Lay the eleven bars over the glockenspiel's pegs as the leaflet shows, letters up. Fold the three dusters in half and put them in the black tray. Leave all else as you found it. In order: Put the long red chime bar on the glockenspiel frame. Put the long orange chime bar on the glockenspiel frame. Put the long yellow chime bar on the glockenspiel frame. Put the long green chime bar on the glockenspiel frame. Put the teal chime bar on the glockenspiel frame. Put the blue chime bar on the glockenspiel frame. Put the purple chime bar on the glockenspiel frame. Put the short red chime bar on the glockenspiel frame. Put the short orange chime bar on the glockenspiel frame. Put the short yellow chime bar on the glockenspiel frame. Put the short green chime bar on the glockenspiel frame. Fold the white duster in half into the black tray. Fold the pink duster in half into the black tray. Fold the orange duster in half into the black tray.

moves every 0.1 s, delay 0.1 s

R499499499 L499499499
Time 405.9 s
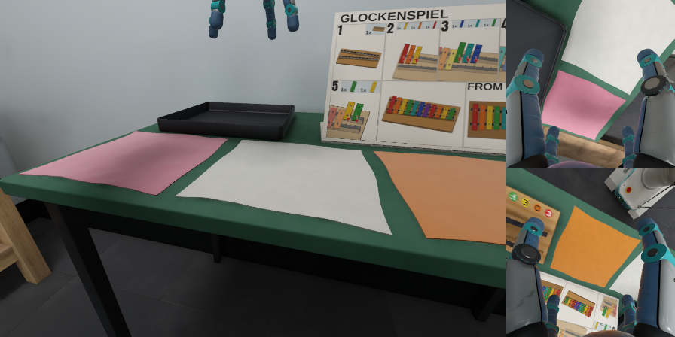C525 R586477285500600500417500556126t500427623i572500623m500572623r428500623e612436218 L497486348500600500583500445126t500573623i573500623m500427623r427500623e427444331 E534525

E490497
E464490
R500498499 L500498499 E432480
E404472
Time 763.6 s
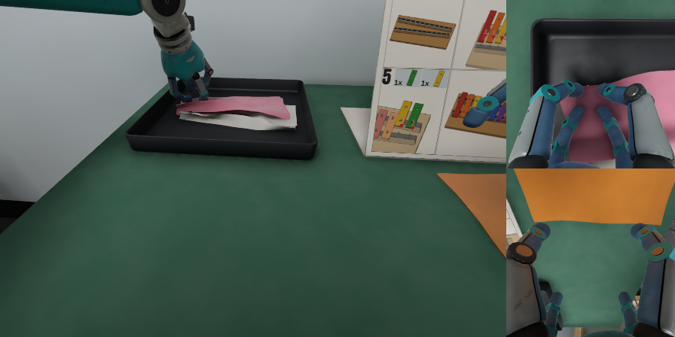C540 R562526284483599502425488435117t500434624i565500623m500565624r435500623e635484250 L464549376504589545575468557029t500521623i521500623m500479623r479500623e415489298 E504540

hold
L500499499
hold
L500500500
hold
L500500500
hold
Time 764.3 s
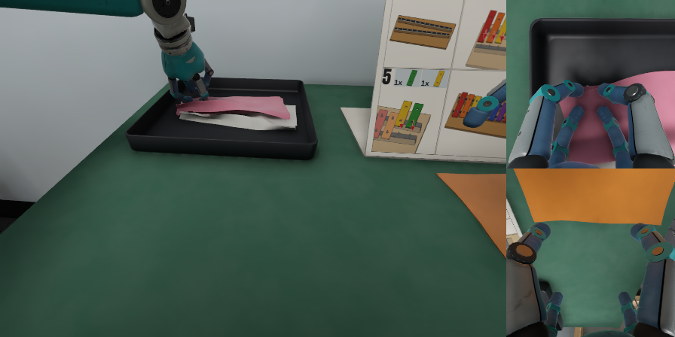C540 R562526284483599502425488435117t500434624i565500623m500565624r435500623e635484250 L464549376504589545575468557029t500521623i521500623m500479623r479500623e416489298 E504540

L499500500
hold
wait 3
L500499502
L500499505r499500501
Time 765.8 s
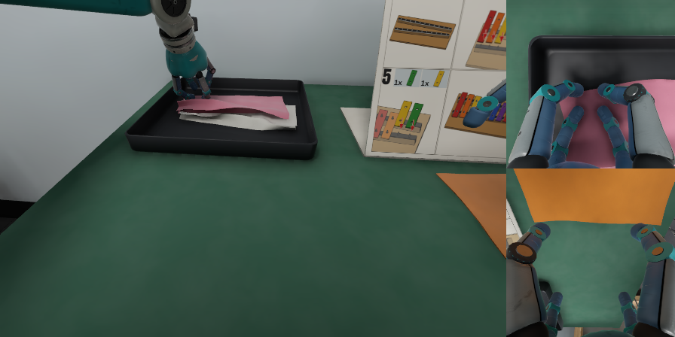C540 R562526284483599502425488435117t500434624i565500623m500565624r435500623e635484250 L465550381504589545575468557029t500521623i521500623m500479623r479500623e422489299 E504540

hold
hold
hold
L500499503
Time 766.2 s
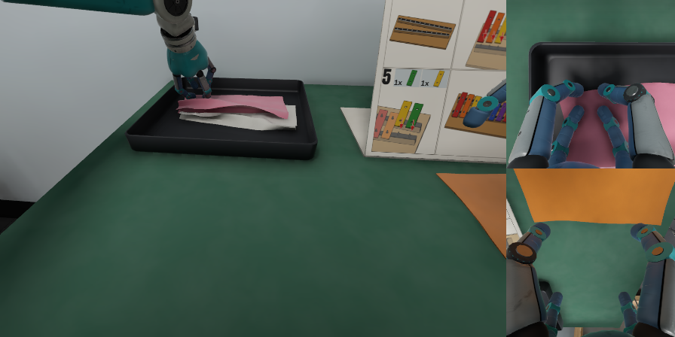C540 R562526284483599502425488435117t500434624i565500623m500565624r435500623e635484250 L465550382504589545575468557029t500521623i521500623m500479624r479500623e424489299 E504540

L500499505m500499500
L501498505
L501499505
L500499505
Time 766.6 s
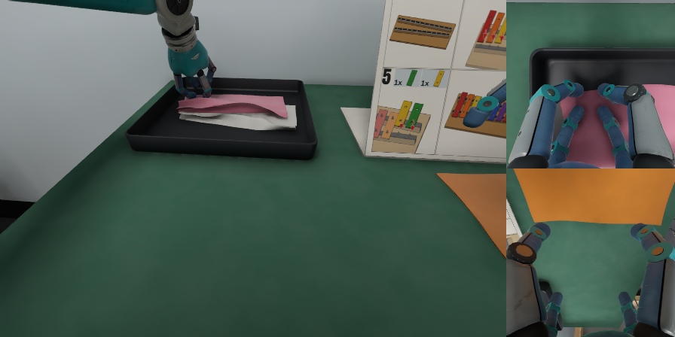C540 R562526284483599502425488435117t500434624i565500623m500565624r435500623e635484250 L465550384504589545575468557029t500521623i521500623m500479624r478500624e427488299 E504540

L500498505
L501498506m500500499r500500499
L501498505501500501500
L501499502
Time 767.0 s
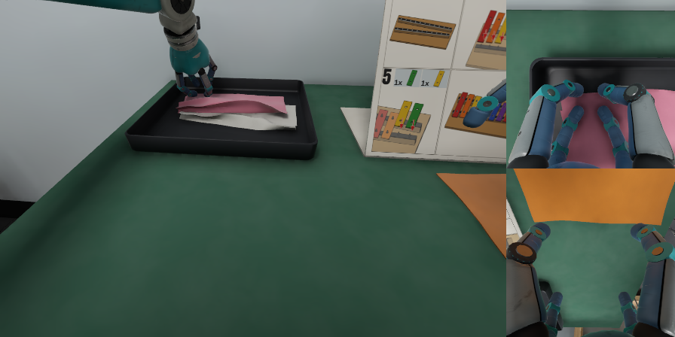C540 R562526284483599502425488435117t500434624i565500623m500565624r435500623e635484250 L465550387504589545575468557029t500521623i521500623m500479623r478500624e432487299 E504540

L499499500
hold
Lm500500501
L500498499
L500495499
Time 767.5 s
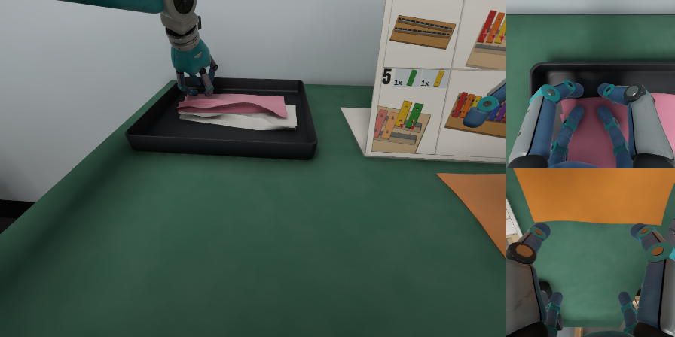C540 R562526284483599502425488435117t500434624i565500623m500565624r435500623e635484250 L465550388503589545576468557029t500521623i521500623m500479623r478500623e433487299 E504540

L500491499t500503500i503500500m500498500r498500500
L501488498
L502487495t500504500i505500500m500496500r496500501
L503486493t500504500i504500500m500496500r496500501
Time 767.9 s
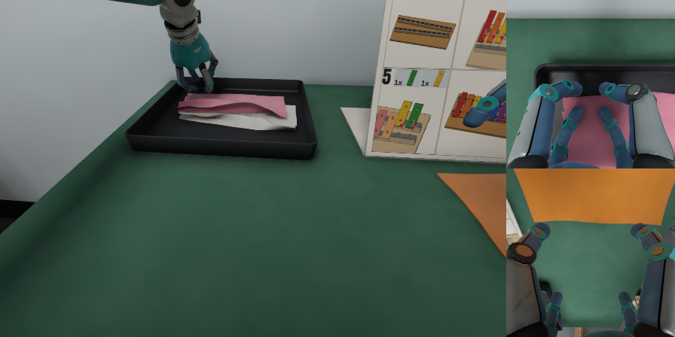C540 R562526284483599501425488435117t500434624i565500623m500565624r435500623e635484250 L466547387503589545576468557033t500523623i523500623m500477623r477500623e432486299 E504540

L504486492499500499500t500504500i504500500m500496500r496500500
L506486491497500500500t500505500i505500500m500495500r495500500
L507486491495500500500t500503500
L508490490496500500500t500505500i506500500m500494500r494500500
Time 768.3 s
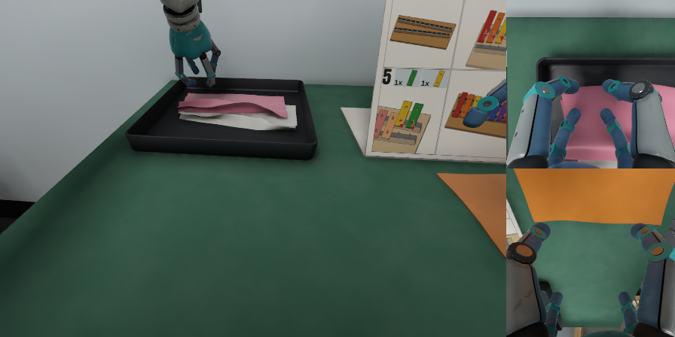C540 R562526284483599501425488435117t500434624i565500623m500565624r435500623e635484250 L468541384503590543576470558043t500529623i528500623m500473623r472500623e427484300 E504540

L507496490t500503500i504500500r496500500
L505499490t500507500i507500500m500493500r493500500
L506500490t500503500i504500500m500496500r496500500
L506500491t500507500i507500500m500493500r493500500
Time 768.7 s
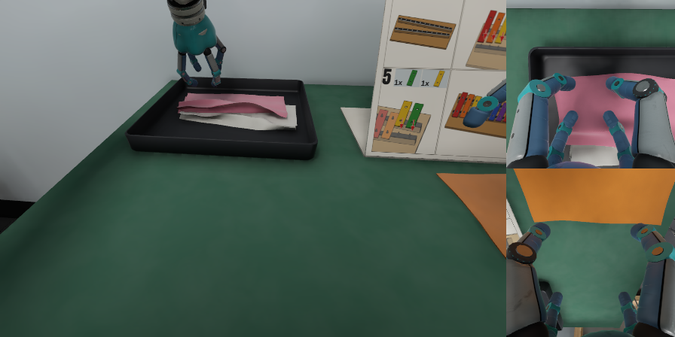C540 R562526284483599501425488435117t500434624i565500623m500565624r435500623e635484250 L471540380503591541576471559054t500534623i533500623m500467623r467500623e426483300 E504540

L505500493t500503500i504500500m500496500r496500500
L504501495t500508500i508500500m500492500r492500500
L503502495t500503500i504500500m500496500r496500500
L503502496t500508500i508500500m500492500r492500500
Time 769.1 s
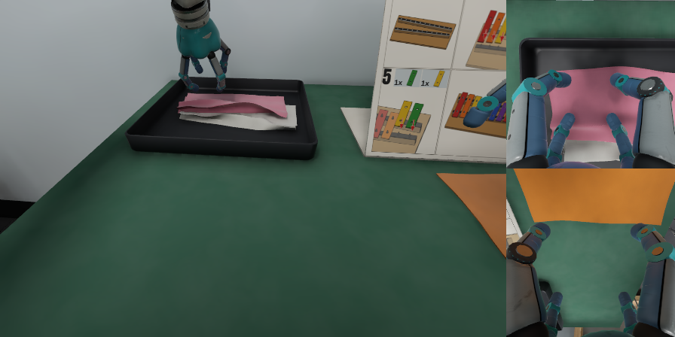C540 R562526284483599501425488435117t500434624i565500623m500565624r435500623e635484250 L473541377503591540575471559068t500541623i541500623m500459623r459500623e425484300 E504540

L501502498t500503500i504500500m500496500r496500500
L501502499t500507500i507500500m500493500r493500500
L500502499t500503500i504500500m500496500r496500500
L499503498t500507500i507500500m500493500r493500500
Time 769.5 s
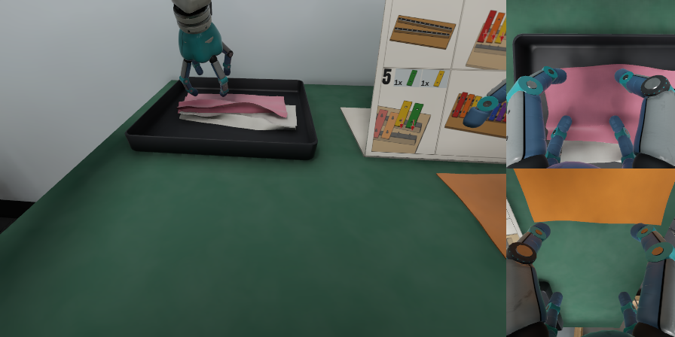C540 R562526284483599501425488435117t500434624i565500623m500565624r435500623e635484250 L474542377503591541575471559079t500546623i546500623m500454624r454500623e426485300 E504540

L499504496
L499504495
L500504495
L500503495
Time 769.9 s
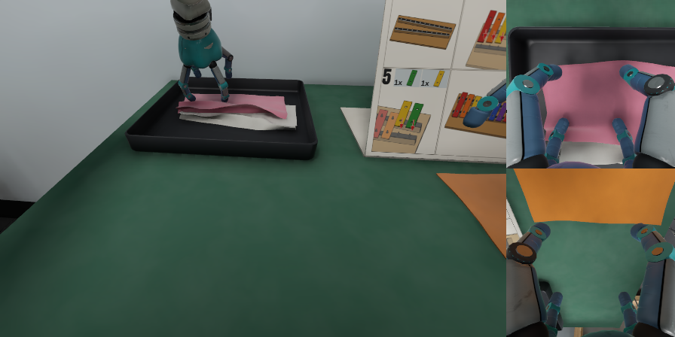C540 R562526284483599501425488435117t500434624i565500623m500565624r435500623e635484250 L473545375503591540575471559089t500552623i551500623m500449624r449500623e425486300 E504540

L500503495
L499502496
L500502496
hold
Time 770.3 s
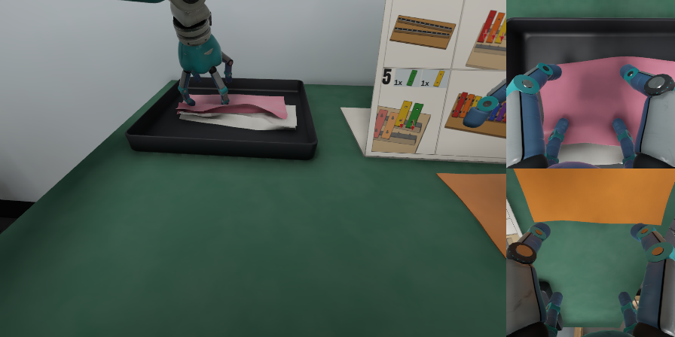C540 R562526284483599501425488435117t500434624i565500623m500565624r435500623e635484250 L473546374503591541576471559090t500552623i551500623m500449624r449500623e423487299 E504540

hold
hold
hold
L500499500
L500500500
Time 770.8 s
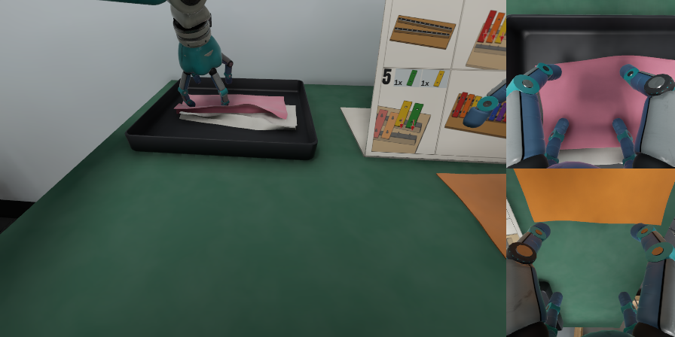C540 R562526284483599502425488435117t500434624i565500623m500565624r435500623e635484250 L473547374503591541575471559090t500552623i551500623m500449624r449500623e423487299 E504540

L500500500
L500501500
hold
hold
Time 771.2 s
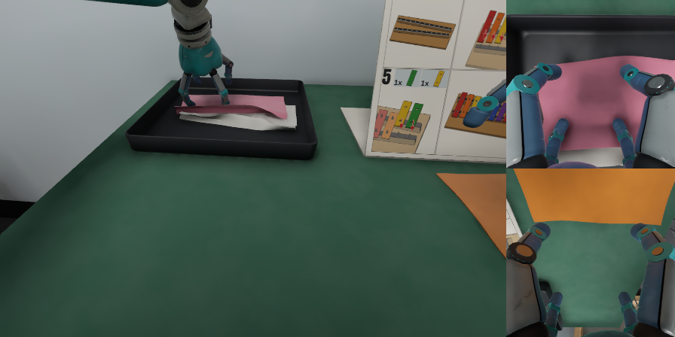C540 R562526284483599502425488435117t500434624i565500623m500565624r435500623e635484250 L473547374503591540575471559090t500552623i551500623m500448623r449500623e424487299 E504540

hold
L500496500
L500491499t500501500i502500500m500499500r498500500
L499486497
L499481494t500504500i504500500m500496500r496500500
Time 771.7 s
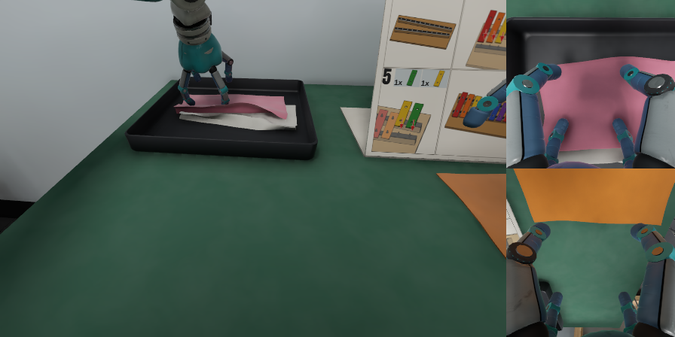C540 R562526284483599501425488435117t500434624i565500623m500565624r435500623e635484250 L473545374503591540575471559091t500552623i552500623m500448623r448500623e423487299 E504540

L499478490
L499477486t500504500i504500500m500496500r496500500
L498479484t500504500i504500500m500496500r496500500
L498482484
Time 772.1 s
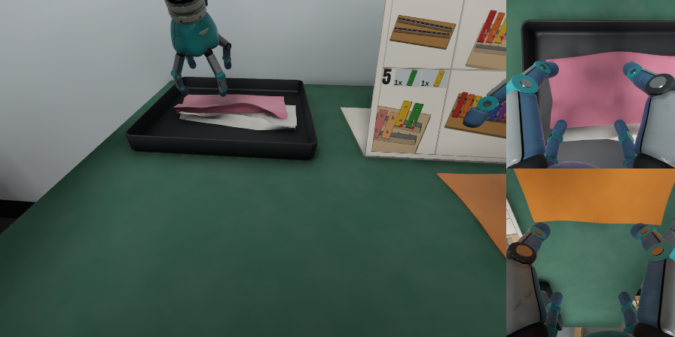C540 R562526284483599501425488435117t500434624i565500623m500565624r435500623e635484250 L473536368503591541575471559100t500557623i556500624m500444623r444500623e416482299 E504540

L499489490
L500495496
hold
hold
R500500499 L499497495499500500500t500504500i504500500m500496500r496500500
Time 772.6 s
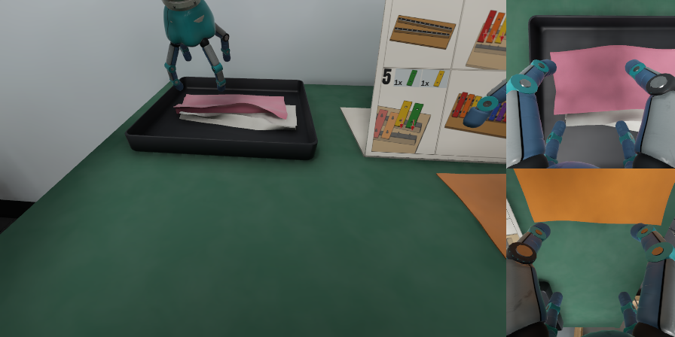C540 R562526284483599501425488435117t500434624i565500623m500565624r435500623e635484250 L472533366503591541575471559103t500558623i558500624m500442624r442500623e414481299 E504540

R500502498 L498495489498500499500t500507500i507500500m500493500r493500500
R499505498 L497494483498501499500
R498506498 L497493478497501499500
R498509498 L496491472495501498500
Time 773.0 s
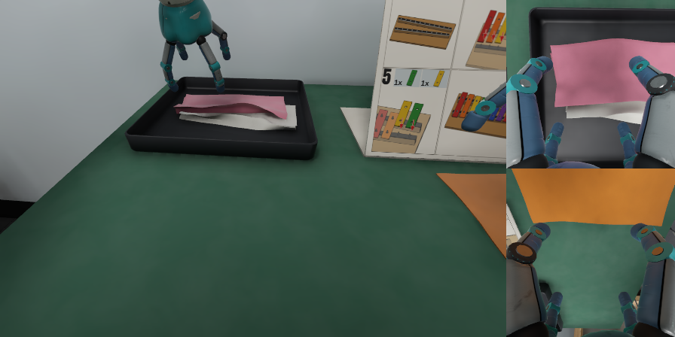C540 R562527284483599502425488435117t500434624i565500623m500565624r435500623e635485250 L472532362504592539576472559115t500564623i563500624m500437624r437500624e411481299 E504540

R498510497 L496491467494501498500
R498511497 L495492465495501498500
R498511497 L495492465495501498500
R498511498 L496494465494501499500
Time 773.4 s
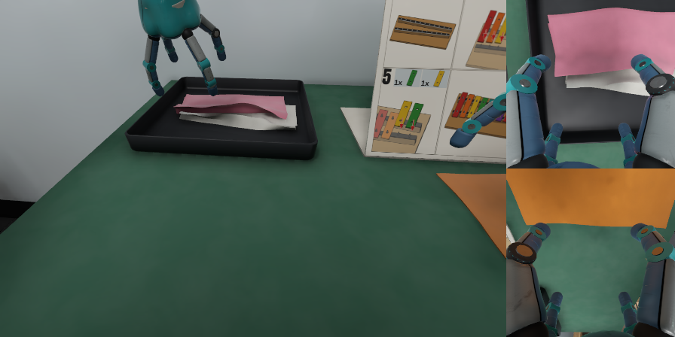C540 R561533283483599502425488435117t500434624i565500623m500565624r435500623e634489249 L470528347508595532576474560117t500566623i565500624m500435624r435500624e401480296 E504540

R498511498 L497495464493501499500
R499510498 L497497464493501498500
R498510497 L496498465493500498500
R498511497 L497500464493500498500
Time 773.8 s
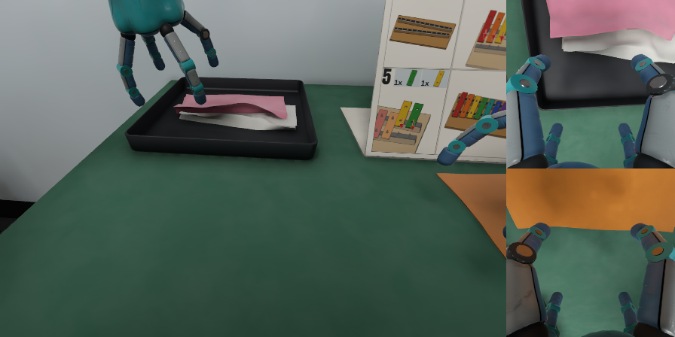C540 R561537283483599502425488435117t500434624i565500623m500565624r435500623e634491248 L469527333510597524576477561117t500566623i565500624m500435624r435500624e396480294 E504540

R498511498 L498501464492500498500
R498511498 L499502465492500498500
R498511498 L499503465493501498500
R499511498 L500504465493501498500
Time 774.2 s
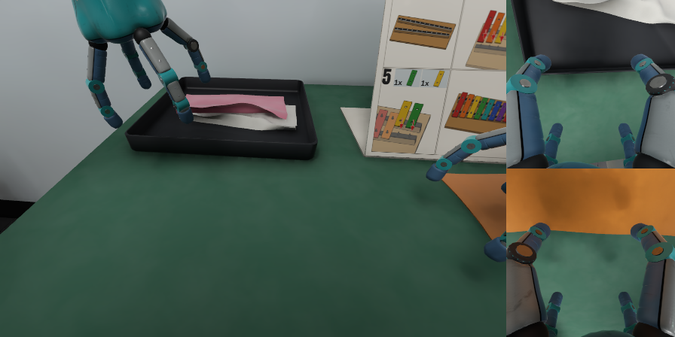C540 R560542282483599501425488435117t500434624i565500623m500565624r435500623e633494248 L468528318513598513575481563117t500566623i565500624m500435624r435500624e392482291 E504540

R499510497 L500505465492500498500
R498509497 L500505470493500499500
R498507498 L500504475495500499500
R499505499 L501504481496500499500
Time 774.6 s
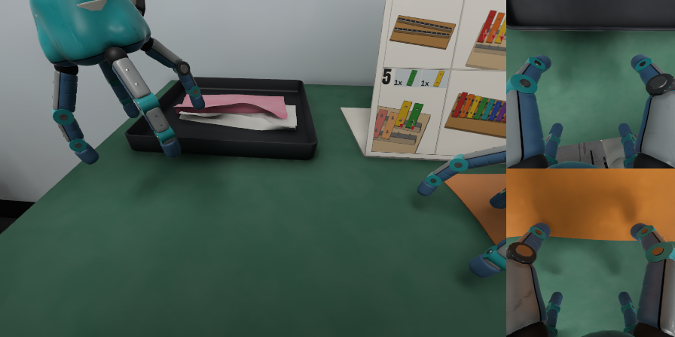C540 R559548281483599501425488435117t500434624i565500623m500565624r435500623e632497247 L468531302516599502575486565117t500566623i565500624m500435624r435500624e388485288 E504540

R500503499 L501503487497501499500
R500501499 L501501493
L500499497
hold
